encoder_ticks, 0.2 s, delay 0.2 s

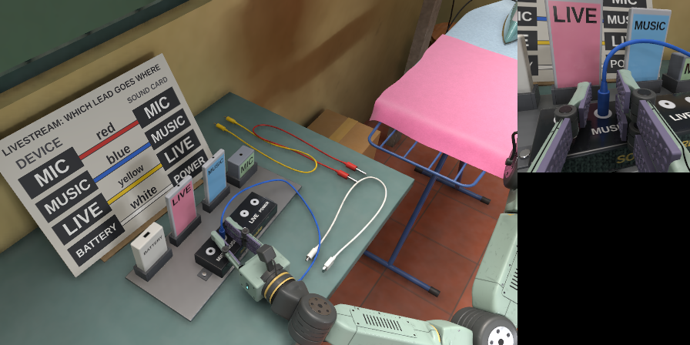R joints -119 56 60 84 57 52 62, 546 579 62, 100 3 0, 3 -100 3, 25. Torso joints 574. Base. Camera 61 892 810, 55 -45 -71, -63 -78 1
698,2689,2736,3007,2692,2642,2751,25,574,0,0,2048

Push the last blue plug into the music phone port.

691,2673,2695,3022,2724,2679,2721,32,574,0,0,2048
